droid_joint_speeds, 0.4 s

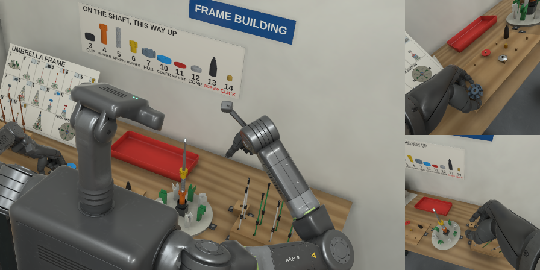R joints 68 37 -41 118 57 -90 76, 489 -92 381, 5 49 -87, 100 -9 0, 11, tips 15 29 125, 16 66 126, 7 44 74, -10 40 66, -21 39 60. L joints 41 59 -46 43 118 -59 -60, 470 530 28, -10 -24 -97, -93 38 0, 29, tips 15 -16 124, 15 -77 126, 6 -44 74, -10 -40 66, -21 -39 60. Torso joints 278. Base. Camera -572 -457 1247, 74 32 -59, 44 -90 6

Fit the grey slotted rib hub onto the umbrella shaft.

[0.00, 0.00, 0.00, 0.00, 0.00, 0.00, 0.00, 0.88, 0.000, 0.000, 0.000, 0.000, 0.000, 0.000, 0.000, 0.000, 0.000, 0.000, 0.000, 0.000, 0.000, 0.000, 0.000, 0.01, -0.02, 0.00, -0.03, 0.00, 0.00, -0.01, 0.72, 0.000, -0.008, 0.000, 0.000, 0.007, 0.001, 0.000, 0.000, 0.000, 0.000, 0.000, 0.000, 0.000, 0.000, 0.000, 0.000, 0.000, 0.000, 0.000]
